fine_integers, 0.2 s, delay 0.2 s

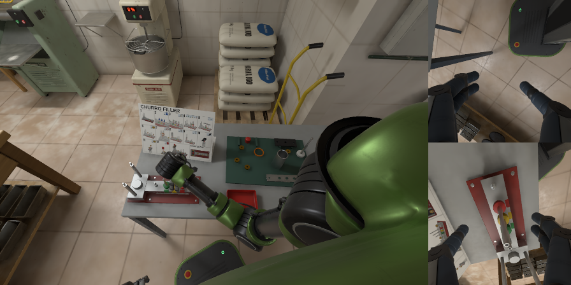R 485 -54 964, 1 12 -99, -78 63 6, 109, tips 0 -64 146, 12 62 147, -12 62 147. L 139 217 897, 27 -2 -96, -96 7 -27, 70, tips 0 44 145, 12 -43 147, -12 -43 147. Base. Head -28 54. Camera 96 -33 1736, 51 -27 -81, -47 -88 0
48451,-5379,96364,-13239,27758,1507,10874,0,-6366,14600,1151,6226,14721,-1151,6211,14706,13888,21650,89742,-19981,21561,-2997,6971,0,4391,14528,1152,-4290,14652,-1151,-4290,14652,0,0,0,-4874,9494

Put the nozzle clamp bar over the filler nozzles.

48544,-6657,101173,-5272,26956,2596,7312,0,-4497,14389,1151,4371,14508,-1152,4242,14442,13827,21626,89760,-19966,21550,-2984,7035,0,4366,14530,1152,-4328,14653,-1151,-4328,14653,-2,5,2,-4872,9494
